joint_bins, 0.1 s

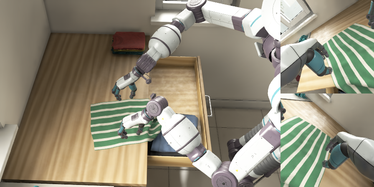R joints 86 53 -88 102 39 -52 58, 745 -227 183, 0 0 -100, 99 13 0, 45, tips 22 26 153, 30 91 155, 6 91 154. L joints 47 15 -39 105 0 -89 47, 706 22 181, 1 0 -100, -99 -14 -1, 45, tips 21 -25 153, 29 -91 154, 6 -90 154. Torso joints 496. Base. Camera 682 1061 1618, -1 -67 -74, -100 1 1

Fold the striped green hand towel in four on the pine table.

126 130 127 131 125 129 131 97 128 128 128 128 128 128 128 128 128 125 128 127 130 126 128 130 96 128 128 128 128 128 128 128 128 128 128 128 128 128
